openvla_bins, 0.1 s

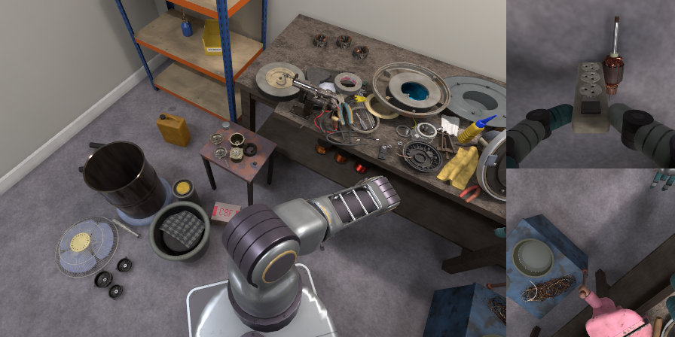R 724 257 630, 0 50 86, -22 -84 49, 202, tips 0 -119 232, 37 116 235, 0 116 235, -37 116 235. L 351 375 1567, -5 34 94, -100 0 -6, 39, tips 0 35 231, 37 -124 233, 0 -32 234, -37 -124 232. Camera 1693, 0 -50 -86

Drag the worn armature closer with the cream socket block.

128 128 128 128 128 128 255 128 128 128 128 128 128 128 128 128 128 128 128 121 128 128 128 128 128 31 128 128 128 128 128 128 128 128 128 128 128 128
